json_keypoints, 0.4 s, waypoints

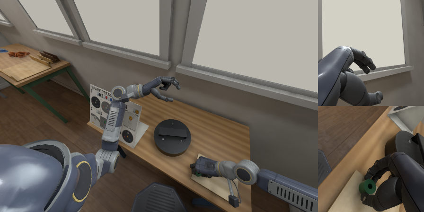R 267 -162 901, 0 0 -100, 18 98 0, 25, tips 15 26 125, 24 65 126, 6 66 126, -10 40 66, -22 39 59. L 468 34 1249, -1 -92 -39, -55 33 -77, 46, tips 15 -16 125, 23 -77 125, 6 -77 125, -10 -40 66, -22 -39 60. Base. Camera 110 17 1556, 65 15 -74, 23 -97 0
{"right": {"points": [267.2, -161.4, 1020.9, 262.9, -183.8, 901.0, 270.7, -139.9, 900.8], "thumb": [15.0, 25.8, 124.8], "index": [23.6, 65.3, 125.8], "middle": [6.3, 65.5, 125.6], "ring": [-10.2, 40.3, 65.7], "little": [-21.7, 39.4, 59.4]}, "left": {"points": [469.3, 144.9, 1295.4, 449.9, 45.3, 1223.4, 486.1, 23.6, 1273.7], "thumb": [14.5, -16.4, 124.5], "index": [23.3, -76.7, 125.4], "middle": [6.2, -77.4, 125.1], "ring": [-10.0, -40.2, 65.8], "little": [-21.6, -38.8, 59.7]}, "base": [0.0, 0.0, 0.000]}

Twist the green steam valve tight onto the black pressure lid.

{"right": {"points": [266.3, -161.9, 1021.0, 264.3, -174.9, 901.0, 269.2, -147.6, 901.1], "thumb": [16.0, 36.9, 121.7], "index": [22.6, 58.2, 123.7], "middle": [6.3, 61.1, 123.5], "ring": [-10.1, 40.3, 61.9], "little": [-20.6, 39.4, 56.2]}, "left": {"points": [469.4, 145.3, 1295.3, 449.8, 45.8, 1223.2, 486.2, 23.9, 1273.8], "thumb": [14.6, -16.0, 124.5], "index": [23.3, -76.8, 125.3], "middle": [6.2, -77.2, 125.0], "ring": [-10.1, -40.7, 64.9], "little": [-21.4, -38.7, 59.8]}, "base": [-0.3, -0.2, 0.000]}
